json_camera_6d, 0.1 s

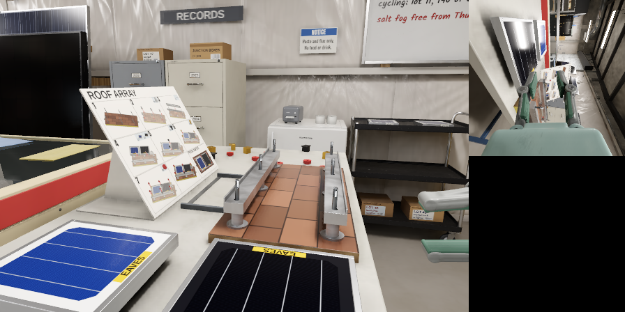R 195 67 309, -95 11 30, -16 -97 -17, 37. Base. Camera 1157, 0 -98 -22
{"arm": {"position": [0.195, 0.067, 0.309], "rotation": [-0.275, 0.210, -0.938, -0.164, -0.972, -0.170], "gripper": 0.037}, "base": [0.000, 0.000, 0.000]}

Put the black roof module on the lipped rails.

{"arm": {"position": [0.179, 0.100, 0.324], "rotation": [-0.263, 0.211, -0.941, -0.165, -0.971, -0.172], "gripper": 0.035}, "base": [0.000, 0.000, 0.000]}
